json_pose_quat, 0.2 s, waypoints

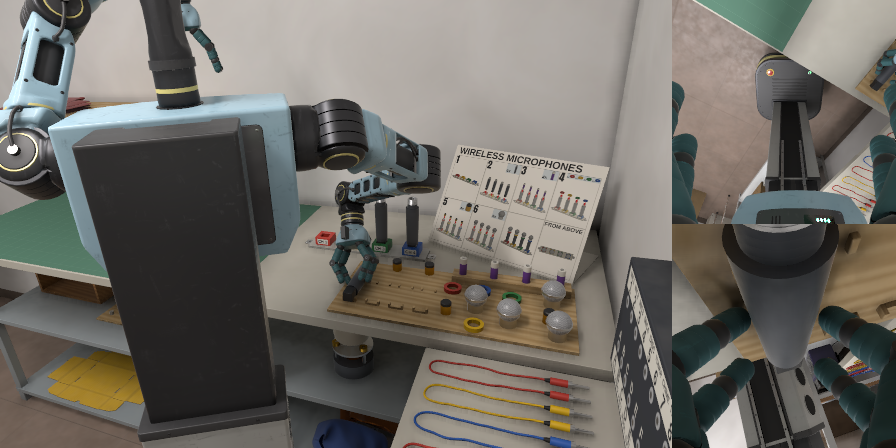R 341 -296 821, -64 11 -76, -49 -82 29, 39, tips 18 -27 131, 19 28 131, -19 28 131, -19 -28 131. L 482 38 1338, 0 0 -100, 0 -100 0, 112, tips 19 66 131, 19 -66 131, -19 -66 131, -19 66 131. Base. Camera -713 -133 1441, 91 -11 -40, -14 -99 -6
{"right": {"position": [0.341, -0.296, 0.821], "rotation": [0.053, 0.892, -0.295, -0.340], "gripper": 0.039, "thumb": [0.018, -0.027, 0.131], "index": [0.019, 0.028, 0.131], "middle": [-0.019, 0.028, 0.131], "ring": [-0.019, -0.028, 0.131]}, "left": {"position": [0.482, 0.038, 1.338], "rotation": [0.001, -1.000, 0.000, 0.001], "gripper": 0.112, "thumb": [0.019, 0.066, 0.131], "index": [0.019, -0.066, 0.131], "middle": [-0.019, -0.066, 0.131], "ring": [-0.019, 0.066, 0.131]}, "base": [0.000, 0.000, 0.000]}

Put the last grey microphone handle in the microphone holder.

{"right": {"gripper": 0.028, "thumb": [0.018, -0.022, 0.131], "index": [0.019, 0.019, 0.131], "middle": [-0.019, 0.020, 0.131], "ring": [-0.019, -0.019, 0.131]}, "left": {"rotation": [0.000, -1.000, 0.000, 0.000]}}
